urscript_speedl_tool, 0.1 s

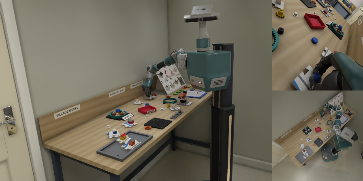R 77 538 1921, 0 100 0, -44 0 -90, 18, tips 16 33 123, 23 65 125, 6 66 125, -10 41 62, -21 40 56. Base. Camera 582, -2 25 97, 100 7 0

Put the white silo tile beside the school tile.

speedl(in_tool([0.003, 0.001, -0.026, 0.00, 0.00, 0.00]), a=5)
rq_move(248)
set_thumb([0.000, 0.000, 0.000])
set_index([0.000, 0.000, 0.000])
set_middle([0.000, 0.000, 0.000])
set_ring([0.000, 0.000, -0.017])
set_little([0.000, 0.000, 0.000])
set_base([0.000, 0.000, 0.00])
